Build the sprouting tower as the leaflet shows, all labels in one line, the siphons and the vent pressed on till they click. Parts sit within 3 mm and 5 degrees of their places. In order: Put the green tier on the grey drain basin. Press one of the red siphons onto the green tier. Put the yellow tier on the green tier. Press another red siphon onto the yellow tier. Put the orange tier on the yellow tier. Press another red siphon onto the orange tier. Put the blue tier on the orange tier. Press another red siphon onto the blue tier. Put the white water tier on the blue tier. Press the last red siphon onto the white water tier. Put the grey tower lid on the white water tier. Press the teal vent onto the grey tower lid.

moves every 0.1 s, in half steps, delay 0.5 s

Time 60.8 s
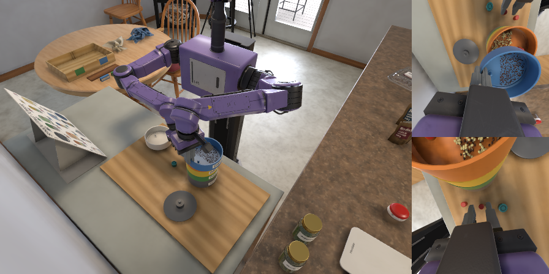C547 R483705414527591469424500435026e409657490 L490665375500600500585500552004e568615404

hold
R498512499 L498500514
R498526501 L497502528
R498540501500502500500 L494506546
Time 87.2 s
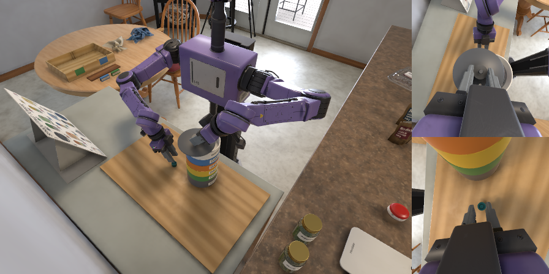C547 R470705407538591487467500406026e411665489 L496648385449579535556500583031e595626407

R500504500 L522508541
R499508502 L526512549
R498514501 L522518541
R496520501 L512522526
R496530499 L504524509
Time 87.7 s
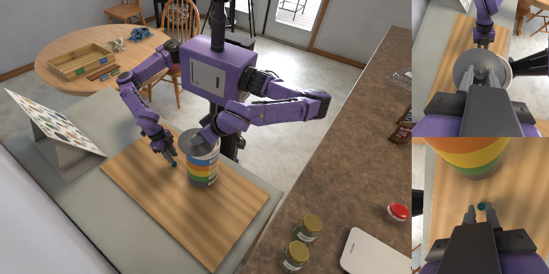C547 R470706407538591487466501406038e411665489 L496648387449579535556500583031e596626407

R496538499e505528505 L501522502
R498538499e505526505 L500518500
R502530501 L502516501
R502516501
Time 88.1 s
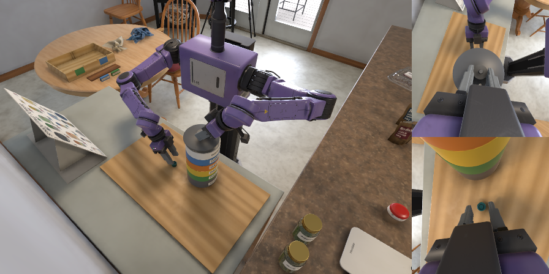C547 R470707407538591487467501406038e411666489 L501650394449579534556500583031e603629410

hold
hold
hold
R500498500498500499462 L498500499500500500540
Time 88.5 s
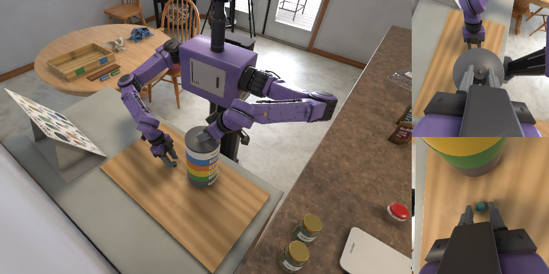C547 R469714407538591487467501406038e412670490 L501654395449579535557500583031e603631410

L498500499500500500540
L500500500500500500540
L499500502500500500525
hold
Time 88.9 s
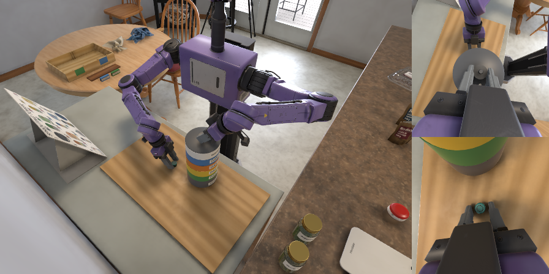C547 R469715407538591487467501406038e412670490 L501655395449579535556500583031e604631410

hold
L500500500
hold
hold
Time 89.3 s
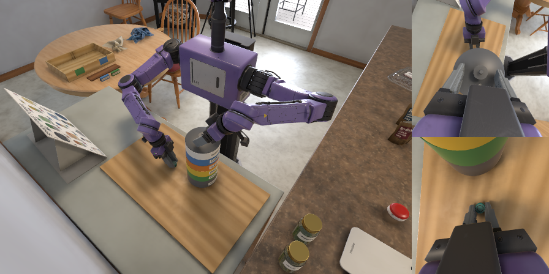C547 R469715407539591486467500406023e412670490 L501655395449579535556500583071e603631410

hold
R500492500 L500492500
R500478500 L500476500e495500497
R500452500 L507462496499500498500
R500426500e494462492 L520456489497500495500
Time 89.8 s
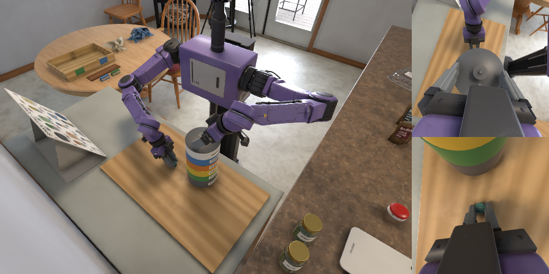C547 R469715407539591486467500406023e412670490 L501655395449579535556500583094e603631410

R502402501e498452485 L539462477491500487500
R506388500e500444484 L561472465485500479500
R509380498e506436479 L579486455481500472500
R512378495e510428478 L589496447478500467500
R516378494e514428479 L592502444476500465500
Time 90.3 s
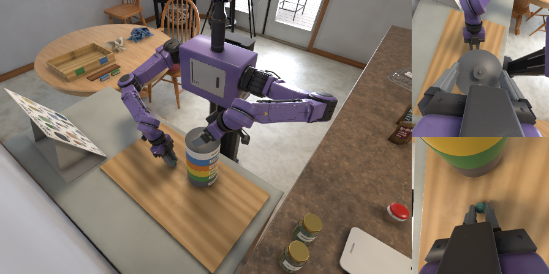C547 R469710407539591486466500406023e411666489 L502651394450579535556500583094e603630410

R521378493e523426477 L594506445477500463500e503492505
R525380490e532428475 L594510445477500463500e506492508
R534382489e541426472 L594512445477500463500
R546388483e552428470 L589510447478500465500
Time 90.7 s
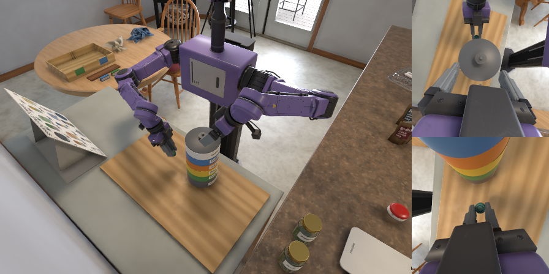C547 R470689407538591486466500406023e411655486 L513646388460588527556501583094e604628411

R557392480500500500500e565428468 L577510454481500470500
R569406473e580434464 L559508466485500477500
R583422469e592444465 L539506477490500485500
R588446466e595456470 L523504485494500490500
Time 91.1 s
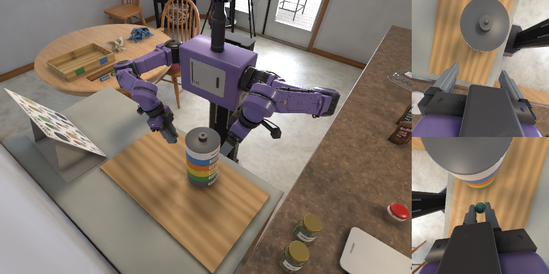C547 R474667405539591486467500406023e416642482 L529647377480597513556500583094e605626413

R583466469e593468471 L513502491496500493500
R567484475e574484481
R546494481
R526500488 L499500502
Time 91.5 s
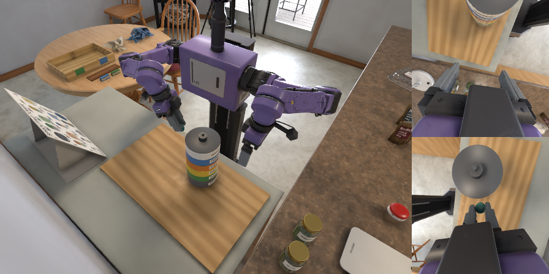C547 R485649401538591487467501406023e430630476 L542649369496600502556500583094e607627414

R512500495
R505500497
R502500499
hold
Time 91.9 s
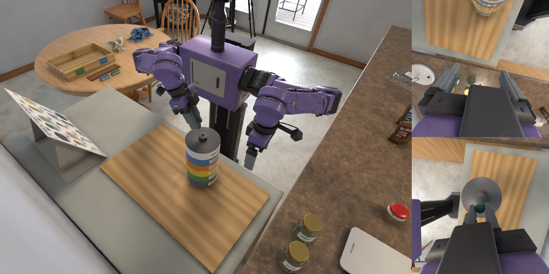C547 R499643395538592487467501406023e445625471 L544649368500600500556500583094e607627414

hold
hold
R500512500
R498524499
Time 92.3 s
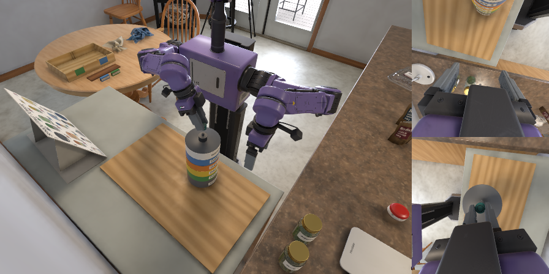C547 R501642394539591486466500406023e447625471 L544649368500600500556500583094e607627414

R498534499
R498534501
R498532501
R499528502
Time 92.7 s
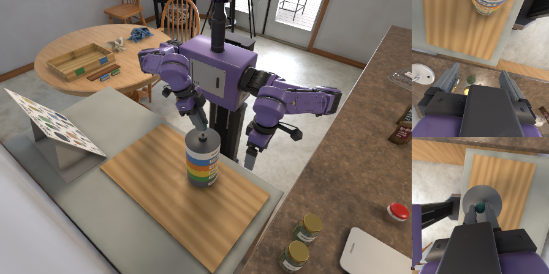C547 R502643394538591486467500406023e447625471 L544649368500600500556500583094e607627414

R500526500
R500524500
R500522500
R500522500
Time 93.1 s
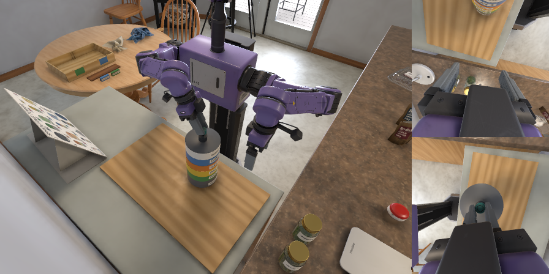C547 R501649394538591486467500406023e443628471 L544649368500600500556500583094e607627414

R500514500
R500506500e507506496
R500502500
hold
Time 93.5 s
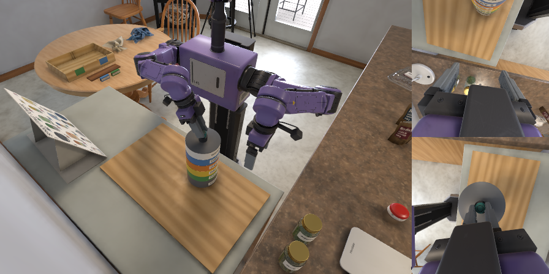C547 R501652394539591485466499406023e441630471 L544649368500600500556500583094e607627414

hold
R500500500500500500500
hold
hold
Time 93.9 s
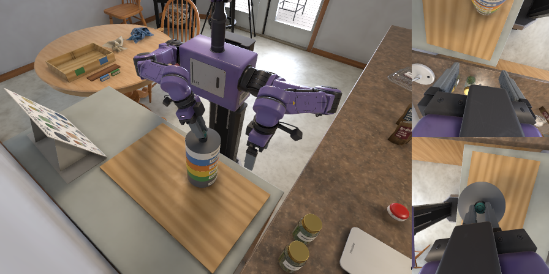C547 R501652394539591486466500406023e442631471 L544650368500600500556500583094e607627414

hold
R500500500500500500540
R500500500500500500540
R499500502500500500540
R499500502500500500531
hold
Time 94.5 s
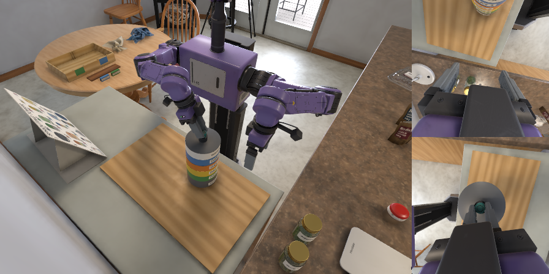C547 R501652394539591486466500406023e442631471 L544649368500600500556500583094e607627414

hold
R500498500
R500488500
R500474500
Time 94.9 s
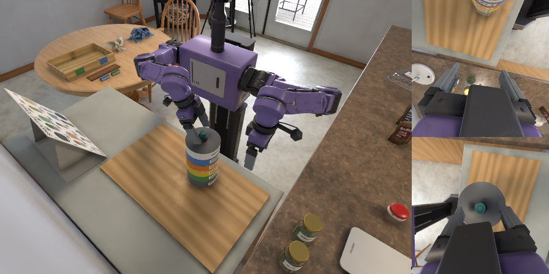C547 R501652394539591486466500406094e442631471 L544649368500600500556500583094e607627414

R488462505
R470456513
R440462523
R414474535e429496526
R393490542e413510532
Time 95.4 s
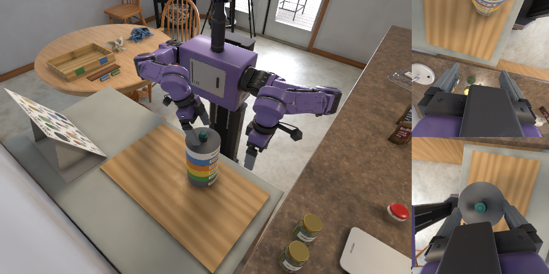C547 R501650394539591486466500406094e443629471 L544649368500600500556500583094e607627414

R389500544502500501500e411516538
R398506541e421518539
R414508535e434518538
R437510524
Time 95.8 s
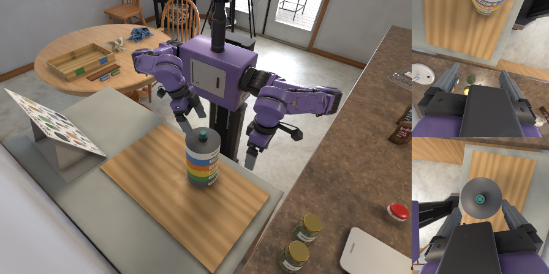C547 R493643397539591486466500406094e436626474 L545649368500600500556500583094e607627414

R460506516
R477504508
R488502507
R493502504
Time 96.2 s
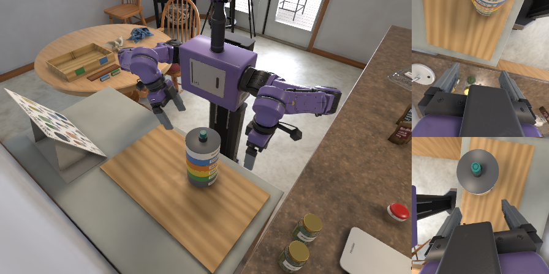C547 R474644405539591486466500406094e421630481 L544649368500600500556500583094e607627414

hold
hold
R500500500
hold
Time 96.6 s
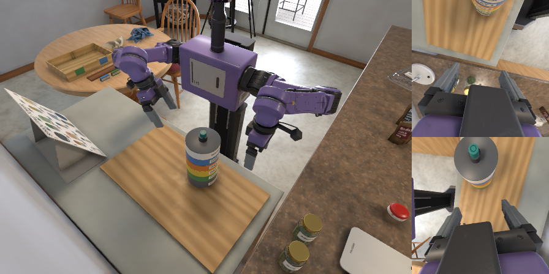C547 R469645407539591486466500406094e417631484 L544649368500600500556500583094e607627414

hold
hold
hold
hold
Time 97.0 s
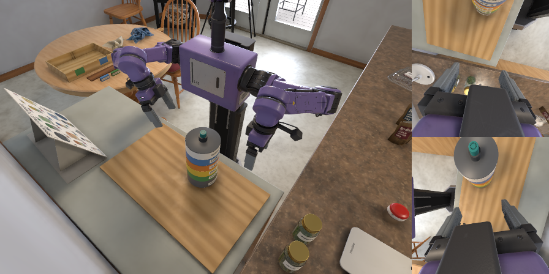C547 R468645408539591487466500406094e417631484 L544649368500600500556500583094e607627414

hold
hold
hold
hold
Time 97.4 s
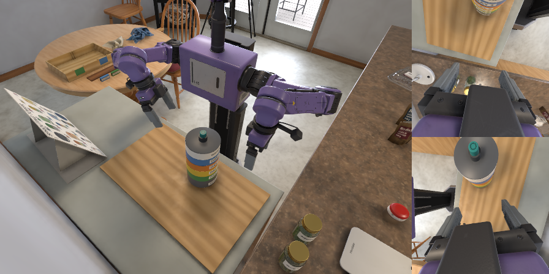C547 R468645407538591487466500406094e417631484 L544649368500600500556500583094e607627414

hold
hold
hold
hold
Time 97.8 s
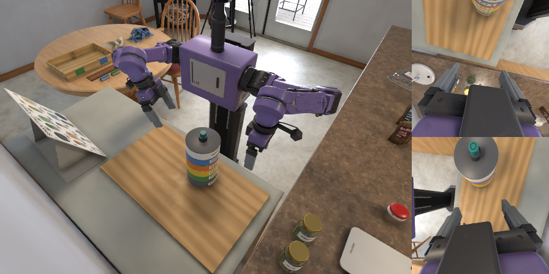C547 R468645407538591487466500406094e417631484 L544649368500600500556500583094e607627414

done
